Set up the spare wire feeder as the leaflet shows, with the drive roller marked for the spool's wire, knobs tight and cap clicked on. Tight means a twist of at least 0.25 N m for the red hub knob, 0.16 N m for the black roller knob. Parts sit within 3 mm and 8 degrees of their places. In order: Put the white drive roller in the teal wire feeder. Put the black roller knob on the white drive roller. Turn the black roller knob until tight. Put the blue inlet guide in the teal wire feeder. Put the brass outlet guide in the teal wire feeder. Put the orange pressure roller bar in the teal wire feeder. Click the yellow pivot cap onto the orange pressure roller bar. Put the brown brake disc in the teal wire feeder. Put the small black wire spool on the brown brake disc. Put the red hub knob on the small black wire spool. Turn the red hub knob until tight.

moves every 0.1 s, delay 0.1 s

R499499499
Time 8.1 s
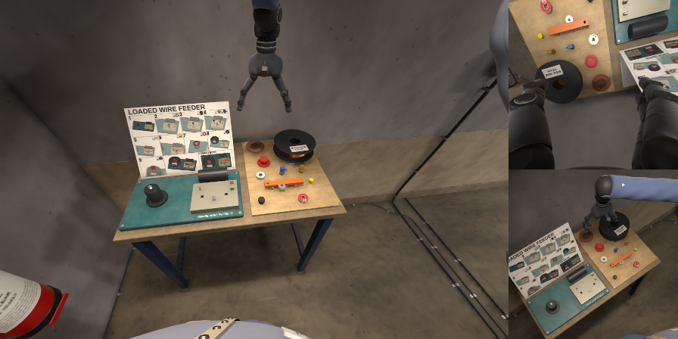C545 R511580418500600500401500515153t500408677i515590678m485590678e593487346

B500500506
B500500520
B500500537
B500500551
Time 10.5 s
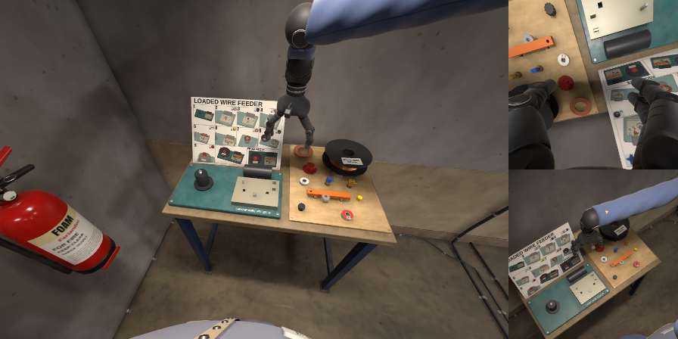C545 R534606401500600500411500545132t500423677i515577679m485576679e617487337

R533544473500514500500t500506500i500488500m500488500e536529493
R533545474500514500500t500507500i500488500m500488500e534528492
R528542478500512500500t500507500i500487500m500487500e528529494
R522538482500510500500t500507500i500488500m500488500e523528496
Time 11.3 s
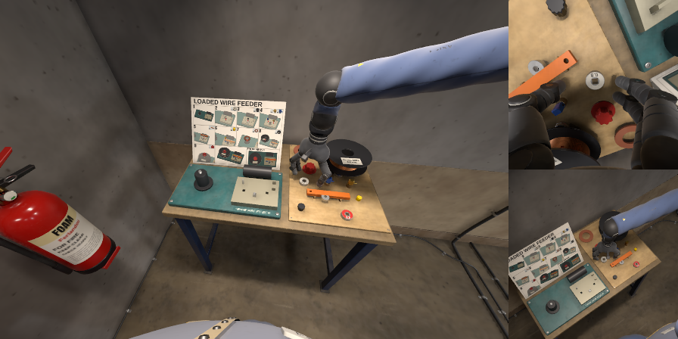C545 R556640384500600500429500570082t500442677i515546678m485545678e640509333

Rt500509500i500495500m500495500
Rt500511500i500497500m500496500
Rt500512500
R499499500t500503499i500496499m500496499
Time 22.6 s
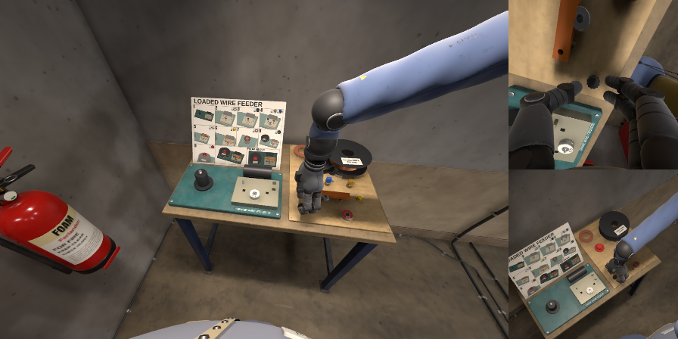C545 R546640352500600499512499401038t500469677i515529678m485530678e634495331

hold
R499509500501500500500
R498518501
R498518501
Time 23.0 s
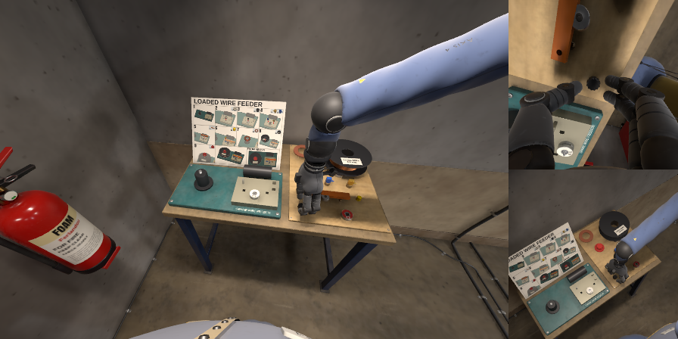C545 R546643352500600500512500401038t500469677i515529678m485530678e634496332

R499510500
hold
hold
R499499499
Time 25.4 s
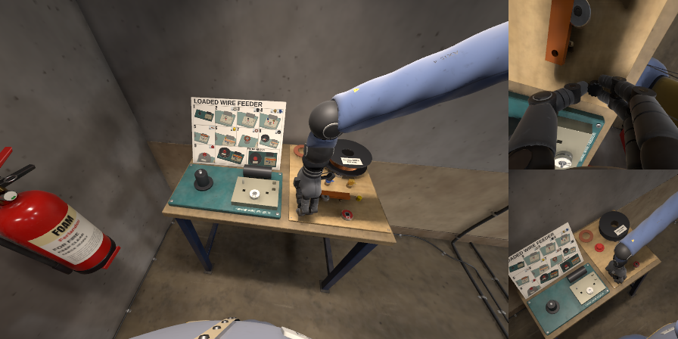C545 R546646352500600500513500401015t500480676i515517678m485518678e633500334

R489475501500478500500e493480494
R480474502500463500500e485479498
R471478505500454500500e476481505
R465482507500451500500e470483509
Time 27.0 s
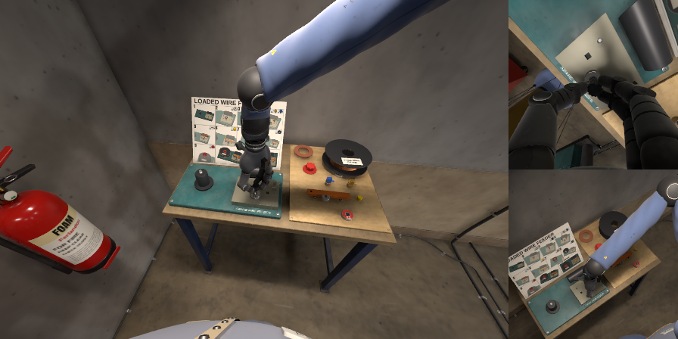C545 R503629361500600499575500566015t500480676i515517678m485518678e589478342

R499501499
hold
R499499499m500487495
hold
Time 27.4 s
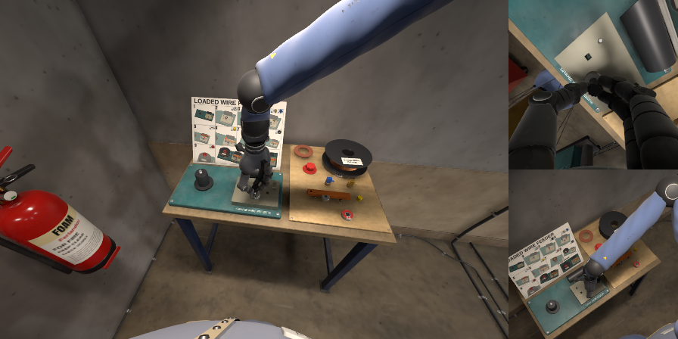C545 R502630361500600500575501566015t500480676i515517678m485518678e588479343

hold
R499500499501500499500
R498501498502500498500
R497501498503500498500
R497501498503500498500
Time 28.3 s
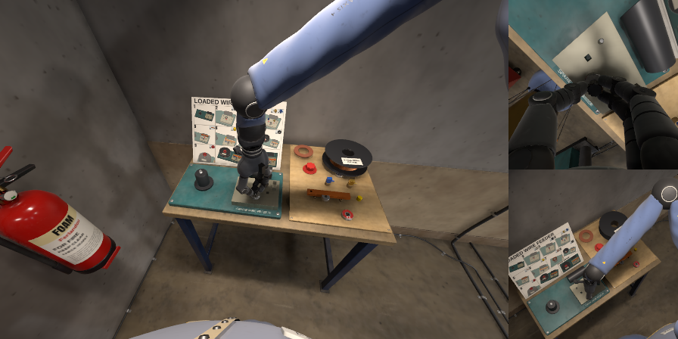C545 R502632361503600504575495566015t500480676i515517678m485518678e584478344

R499503499
hold
hold
R499500500500520499500t500514494i500491497m500486494
R498500501500541499500t500515494e502513507
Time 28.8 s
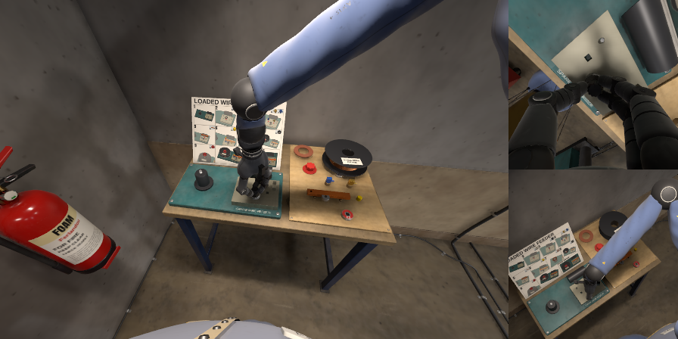C545 R502633361503600504577495564015t500480676i515517678m485518678e583479345

R498500502500550500500
R499500502501551500500e507515507
R499500502501551499500
R499500502500551499500
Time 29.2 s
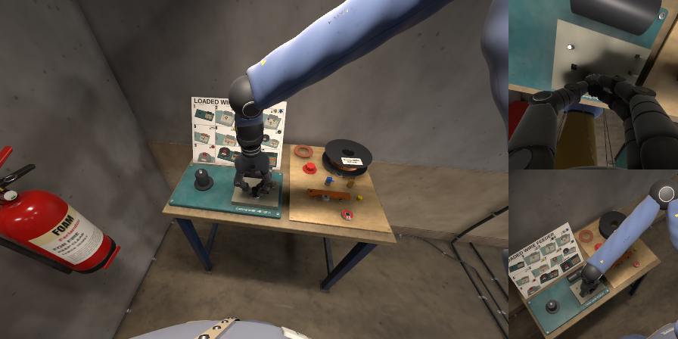C545 R502633361505600501600495506015t500481676i515517678m485518678e585484347

R500500502500550500500e513517506
R500500502500550500500
R500500502500551500500e514518505
R500500501500551499500
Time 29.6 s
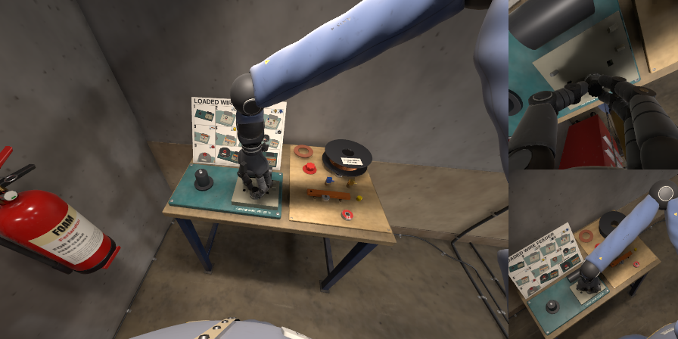C545 R502634362504600497571495430015t500481676i515518678m485519678e590491350

R501499501500550499500
R501499501500550500500e517517502
R501500500500551500500
R501499500500550500500t500513495i500489496m500483494
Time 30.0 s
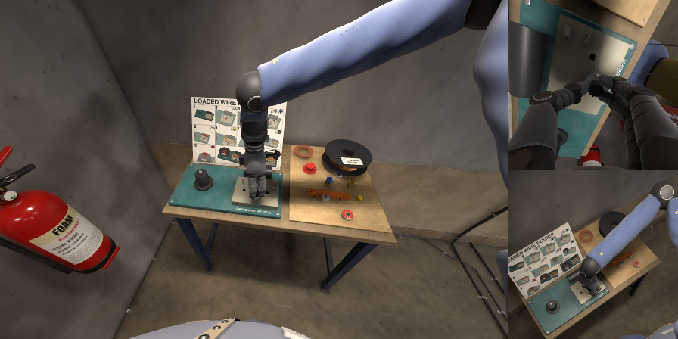C545 R502633362501600495505495400015t500482676i515518678m485519678e597498351

R501499500500550500500e516516501
R500499499500550499500
R500499499500549499500
R500499499500549500500e514515500
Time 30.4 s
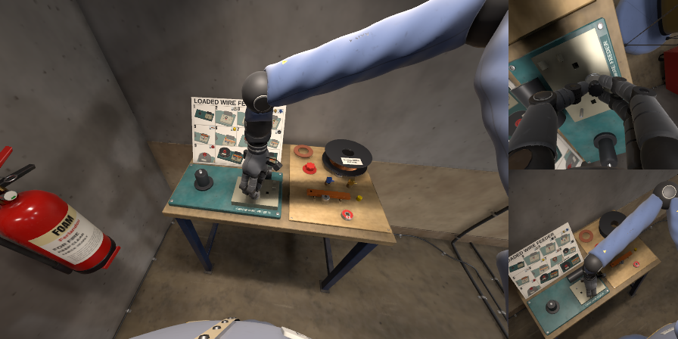C545 R503634362498600495444495418015t500482676i515518678m485519678e603504352

R500499499501549500500
R500499499500548500500
R499499499500548500500e508512501
R499499499500548500500
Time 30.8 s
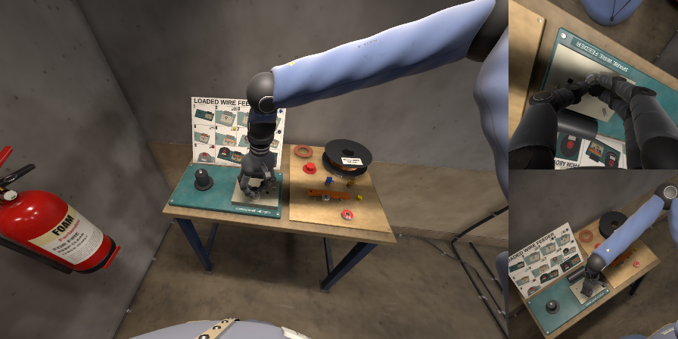C545 R503633361495600498403495475015t500481676i515518678m485519678e608510352

R499499499500548499500e503509502
R499499500500548500500
R498499500500547500500e499508502
R498499500500546500500
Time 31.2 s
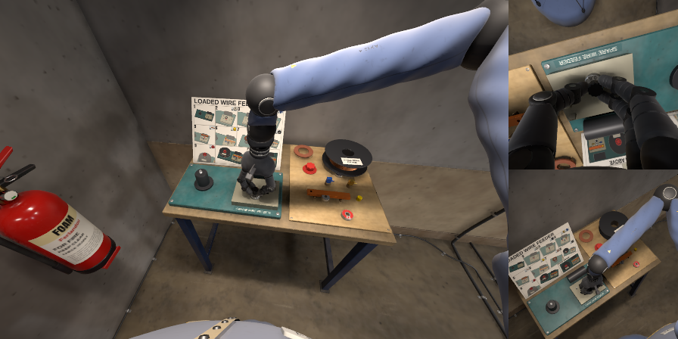C545 R503634361495600501410495543015t500481676i515518678m485519678e609514353

R498499500500544499500t500511496i500492498m500488496e497505503
R499499500500532499500t500505498i500497499m500496498e496498501
R499499500501517500500t500500499i500501500m500501500e497493499
Rt500499500i500503500m500502500
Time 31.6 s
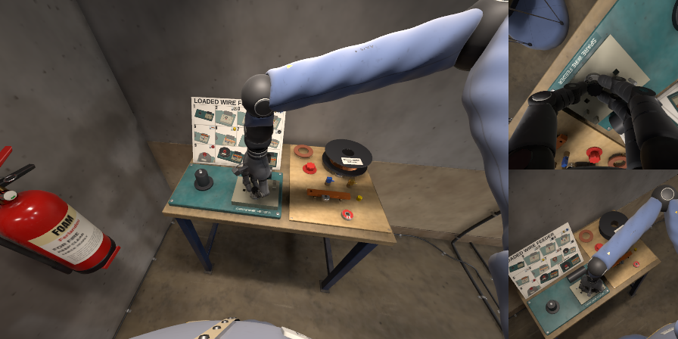C545 R503633360497600504452495588016t500479676i515517678m485518678e607514354

Rt500498500i500504500m500504500
Rt500497500i500505500m500504500
R500499500t500492500i500508500m500508500
Ri500507500m500506500
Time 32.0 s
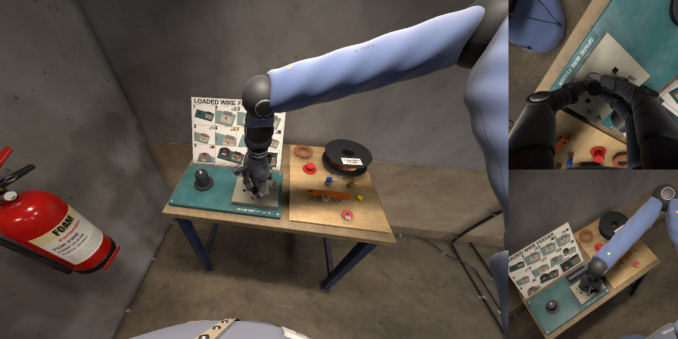C545 R503634361497600504455495589024t500476676i515522678m485523678e607513353

Rt500496500i500504500
R499499499500492500500
R499499499500474499500e502496498
R499499500500459499500
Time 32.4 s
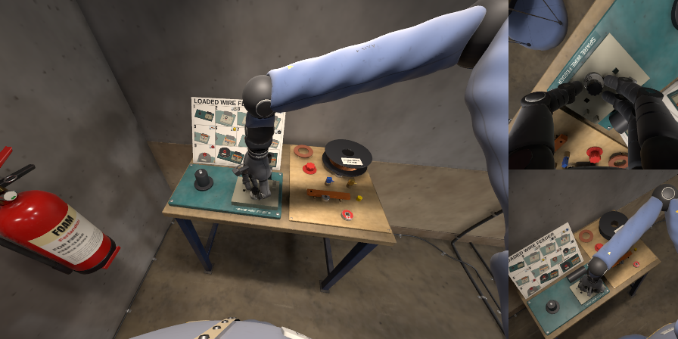C545 R503634360496600504446495584035t500471676i515527678m485528678e607513353

R498498500500454500500e502494497
R499499499499453500500
R499499499500453500500e499491497
R499498500500453500500
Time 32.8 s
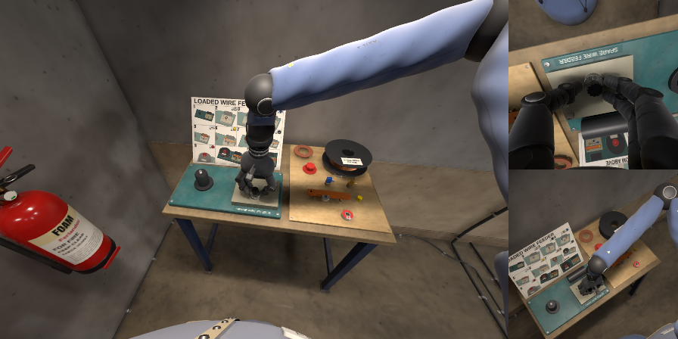C545 R503634360495600501405495531035t500471676i515527678m485528678e607510352

R499497500500453499500
R499499500500453499500e494491499
R498499500500452500500
R498499500500452500500e492489499
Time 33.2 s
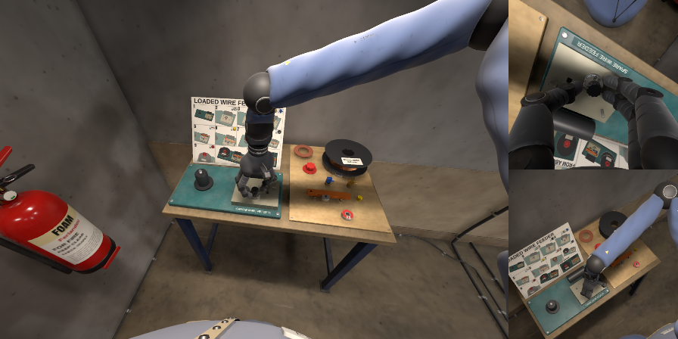C545 R503633361497600498407496462035t500471676i515527678m485528678e605505351

R499499499501452500500
R499498499501451500500
R499499499501451500500e489486497
R498499500501451500500
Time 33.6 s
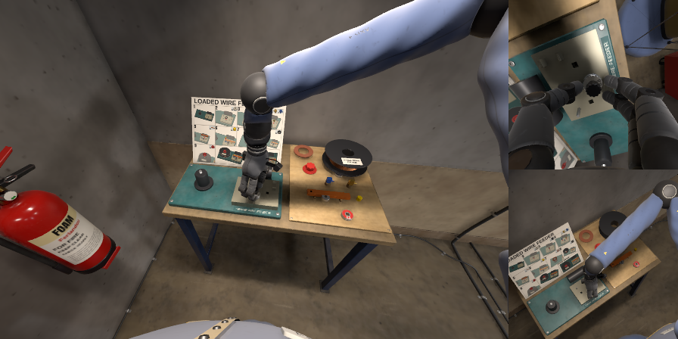C545 R503633361499600497456496410035t500471676i515527678m485528678e601500351

R498498499501452500500
R499498499500452500500e490487497
R499499499500452500500
R499499500501452500500
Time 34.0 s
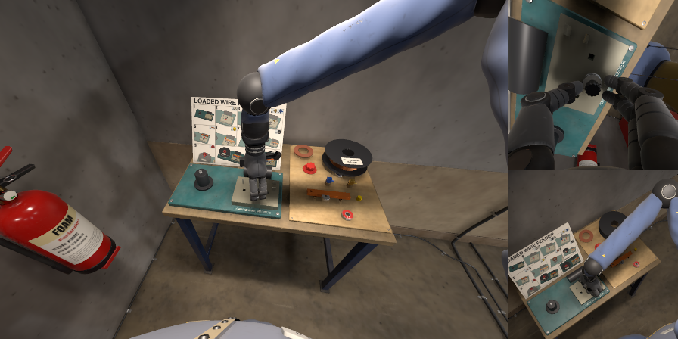C545 R503633361501600497526497404035t500471676i515527678m485528678e596494349

R498499499501451500500e491489497
R499498499500451500500
R499498499500452501500e493487495
R499499499500452501500
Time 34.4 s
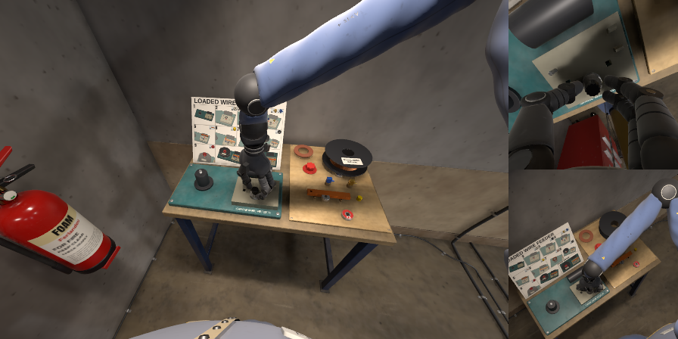C545 R503633361502600499579497438035t500471676i515527678m485528678e591488348

R499499499501451501500
R499499499500451501500e495490495
R499498500500452500500
R499498500500452500500
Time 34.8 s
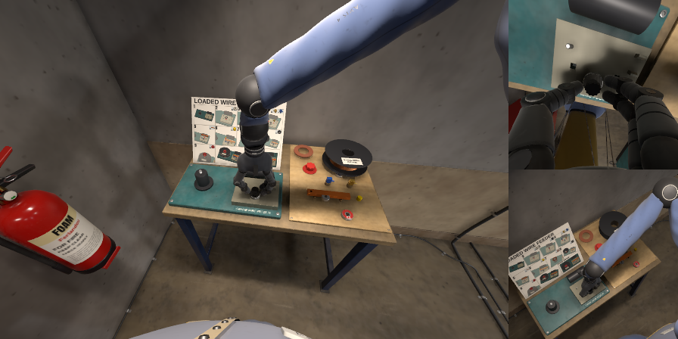C545 R503633361501600500599499515035t500471676i515527678m485528678e588482345

R499498499500451501500e495490495
R500499499500451501500
R499498500500452501500
R499499500499452500500e492491495
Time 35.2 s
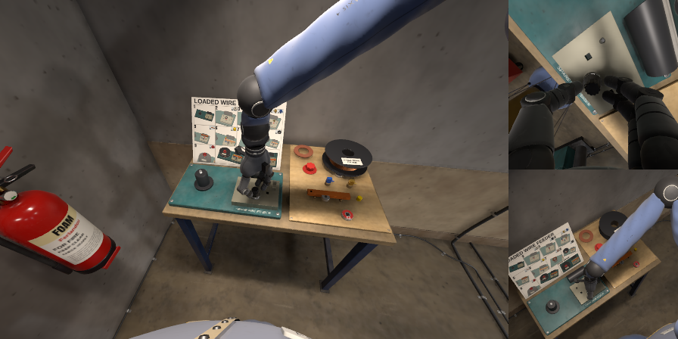C545 R503633361500600501571499571035t500471676i515527678m485528678e585477343

R499499500499453500500t500503500i500497500m500496500
R498498499500467500500t500505500i500495500m500495500
R499499499500484500500m500495500
R499499499500494500500t500505500i500495500m500494500
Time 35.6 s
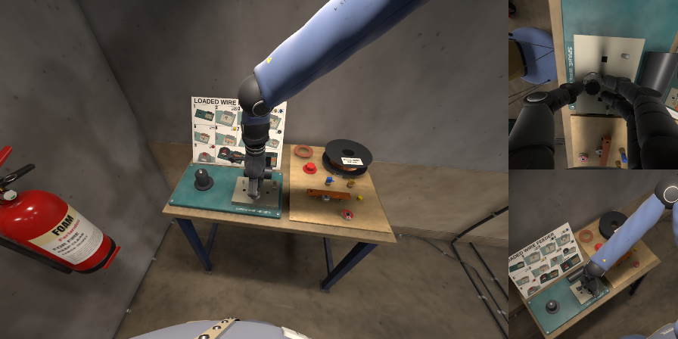C545 R503632361500600500515500599030t500473676i515525678m485525678e582473341

Rt500500501i500495500m500495500
Rt500499500i500495500m500494500
Ri500495500m500494500
Ri500495500m500494500
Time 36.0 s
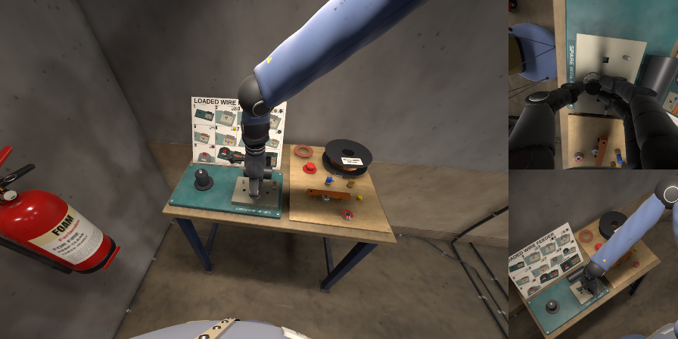C545 R503632361500600500510500600022t500475677i515519678m485519678e582473341

R499499499500503500500i500495500m500494500
R499499499500519500500t500502499i500499499m500498499e504504503
R499499499500537500500t500509498i500495498m500494497
R499499499500546500500t500514495i500492496m500489495
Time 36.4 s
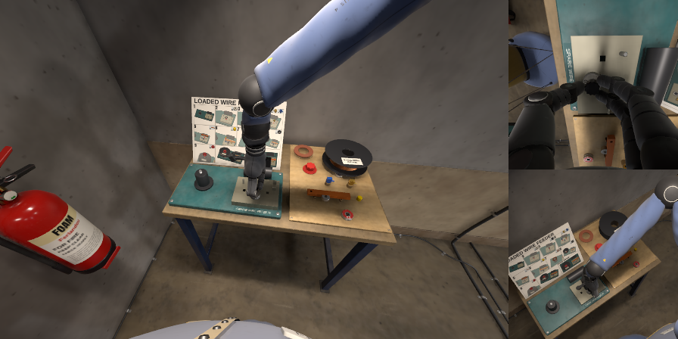C545 R503633362500600500521500598019t500474677i515515678m485515679e582473341

R499500499500549500500t500516495i500489496m500487495e510514506
R499499500500549499500m500488495
R499499500500549499500t500515495m500488495
R498499500500549500500
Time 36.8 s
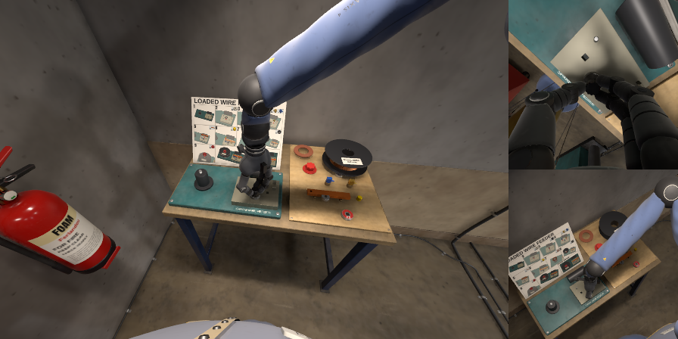C545 R503633361500600500580500560016t500476676i515514677m485514678e586478343

R499499500501549500500e509513505
R499499500501549499500
R498499501500549499500
R499499501500548500500e509513505
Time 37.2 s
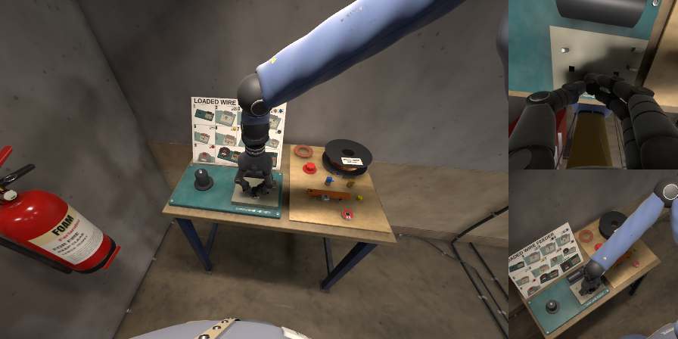C545 R503633361500600500599500483015t500477676i515515678m485514678e590484346

R499499501500548500500
R499499501500549499500
R499499501500549499500e508513505
R500499501501549500500
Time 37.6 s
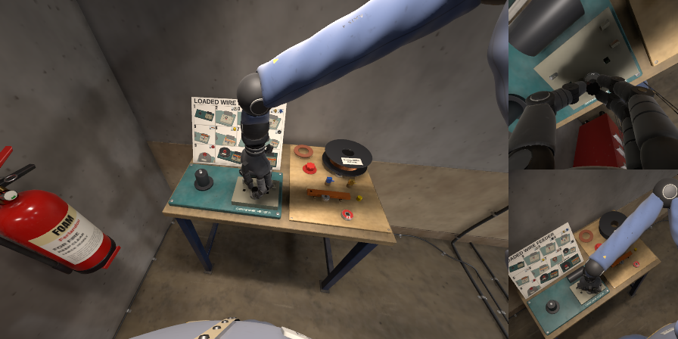C545 R502633361500600499562499422015t500477676i515515678m485515678e594490348

R500499501501549500500e508512503
R500499500500549499500
R500499500500549499500
R500499501500549500500e508513503
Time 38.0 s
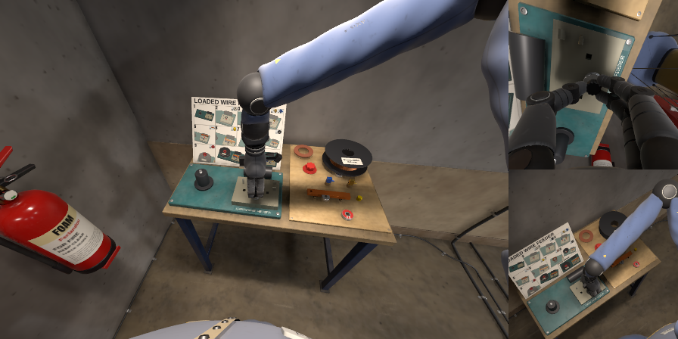C545 R502633361500600500504500400015t500478676i515515678m485515678e596494349

R500499500500549500500t500513495i500488495m500486495
R500499500500549499500
R499499500500549499500e506513504
R499499500500549499500
